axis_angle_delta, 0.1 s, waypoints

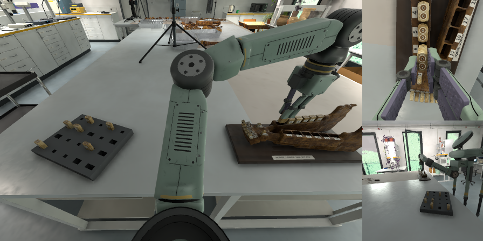R 602 -377 153, 0 0 -100, -99 -13 0, 14. Base. Head -1 43. Camera 239 -1 452, 73 -1 -68, -1 -100 0

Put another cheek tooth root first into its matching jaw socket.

position: 0.0 0.0 -2.0; gripper: 0.9
base: 0.0 0.0 0.0
head: -0.4 -0.3
